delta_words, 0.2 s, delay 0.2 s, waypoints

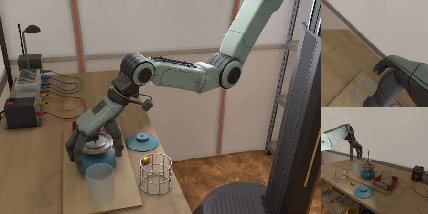R -156 545 750, 0 100 1, -91 1 -41, 90, tips 19 1 149, 31 110 150, 8 111 150, -13 48 79. Base. Camera 698, 1 46 89, 100 -2 0

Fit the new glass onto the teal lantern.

R down 14 tipaway 0 close 1t500500500i500500500m500500500r500500500 B501500500
